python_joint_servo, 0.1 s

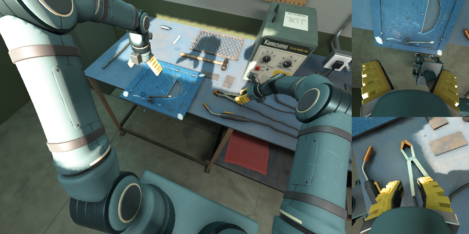R joints -4 70 -11 61 35 46 79, 719 -51 924, 13 56 -82, 97 -23 0, 31. L joints 13 23 -4 98 -22 54 -5, 524 371 1104, 0 0 -100, 0 -100 0, 87. Torso joints 186. Camera 74 29 1570, 50 23 -83, 41 -91 0
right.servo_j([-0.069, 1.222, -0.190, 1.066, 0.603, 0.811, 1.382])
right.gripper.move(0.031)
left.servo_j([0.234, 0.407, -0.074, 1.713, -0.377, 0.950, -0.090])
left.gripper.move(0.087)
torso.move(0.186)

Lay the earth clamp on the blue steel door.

right.servo_j([-0.062, 1.264, -0.183, 1.045, 0.614, 0.782, 1.381])
right.gripper.move(0.030)
